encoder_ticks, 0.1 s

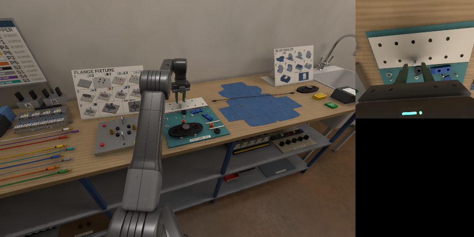R joints 31 66 26 0 88 -21, 656 -431 88, 0 0 -100, -17 -98 0, 35. Torso joints 454. Camera -91 -40 627, 69 -34 -63, -45 -89 0
2398,2798,2345,2049,3049,1812,35,454

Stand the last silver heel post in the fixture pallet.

2398,2799,2353,2049,3039,1812,35,454
